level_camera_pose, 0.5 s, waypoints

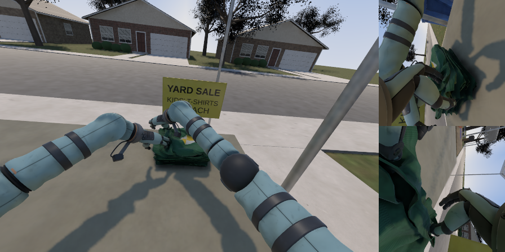R -103 353 578, 2 79 61, -100 -3 8, 51, tips 12 7 104, 18 71 106, 3 71 105. L -92 356 438, 4 84 54, -98 15 -16, 51, tips 13 -8 104, 17 -71 106, 3 -71 105. Base. Head -19 13. Camera 439, 5 49 87, 99 -10 0
R474588395502579561400497508051t500500500i500500500m500500500 L477589359504584554402515484051t500500500i500500500m500500500 B500500500 E500500

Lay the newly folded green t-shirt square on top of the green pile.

R479571392492580559401485507052m500501500 L476571357495590543402505479051 E499501
